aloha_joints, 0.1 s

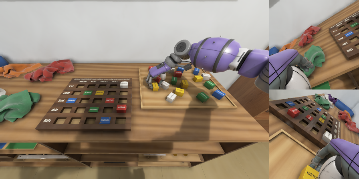R joints 121 49 -97 76 124 -61 -65, 579 -199 837, 0 0 -100, 16 99 0, 27, tips 15 22 125, 24 64 126, 7 65 125, -10 40 66. L joints 8 57 78 124 84 -108 2, 300 474 993, 0 0 -100, -100 0 0, 96, tips 15 12 123, 21 -106 124, 4 -106 125, -13 -107 122. Torso joints 323. Base. Head -10 44. Camera 195 -15 1207, 70 -13 -70, -18 -98 0
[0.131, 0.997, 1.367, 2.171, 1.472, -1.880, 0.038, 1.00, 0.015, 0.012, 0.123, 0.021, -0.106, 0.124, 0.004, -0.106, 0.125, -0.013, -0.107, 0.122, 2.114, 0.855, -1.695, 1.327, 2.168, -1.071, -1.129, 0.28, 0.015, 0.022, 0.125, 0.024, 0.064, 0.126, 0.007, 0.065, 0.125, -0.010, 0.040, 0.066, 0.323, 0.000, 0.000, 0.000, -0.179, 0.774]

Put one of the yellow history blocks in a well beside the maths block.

[0.131, 0.996, 1.368, 2.171, 1.472, -1.880, 0.038, 1.00, 0.015, 0.012, 0.123, 0.021, -0.106, 0.124, 0.004, -0.106, 0.125, -0.013, -0.107, 0.122, 2.126, 0.858, -1.691, 1.332, 2.167, -1.082, -1.118, 0.11, 0.016, 0.040, 0.121, 0.023, 0.057, 0.124, 0.006, 0.060, 0.123, -0.010, 0.040, 0.063, 0.323, 0.000, 0.000, 0.000, -0.178, 0.774]
